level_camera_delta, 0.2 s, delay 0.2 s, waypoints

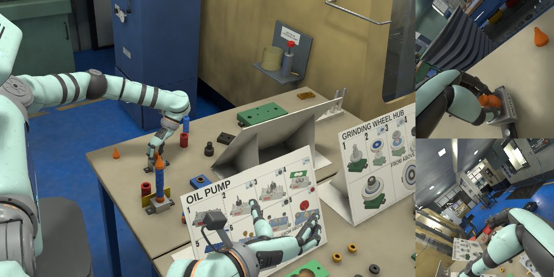R 148 462 447, 23 7 97, 97 7 -24, 81, tips 13 -10 103, 18 89 104, 3 90 105. L -126 881 1091, 0 100 -1, 58 1 81, 19, tips 17 -24 104, 20 -57 105, 4 -54 105. Base. Camera 1788, 3 59 81, 100 -6 0

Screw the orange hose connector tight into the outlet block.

R499499500500500500500 L499500501501538500483t495479492i499510497m501508497 B500500500
